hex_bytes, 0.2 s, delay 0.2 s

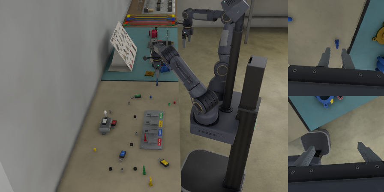R 290 931 2038, 0 100 0, 43 0 90, 110. L 62 1086 1846, 0 100 0, -7 0 100, 28. Base. Camera 1177, -2 57 82, 100 3 0

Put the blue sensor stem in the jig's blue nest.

8008008008008008000008077F97FF800800800BDC800800800
